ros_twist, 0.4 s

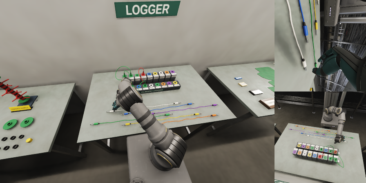R 407 271 918, -1 70 -71, -100 -1 0, 14, tips 13 21 105, 13 58 105, 6 36 62. Base. Camera 16 147 1545, 63 -10 -77, -16 -99 0

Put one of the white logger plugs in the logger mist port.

twist: {linear: {x: -0.003, y: 0.001, z: -0.002}, angular: {x: 0.00, y: 0.00, z: 0.00}}
gripper: {position: 0.014}
thumb: {thumb_x: 0.000, thumb_y: 0.000, thumb_z: 0.000}
index: {index_x: 0.000, index_y: 0.000, index_z: 0.000}
middle: {middle_x: 0.000, middle_y: 0.000, middle_z: 0.000}
cmd_vel: {linear: {x: 0.000, y: 0.000}, angular: {z: 0.000}}
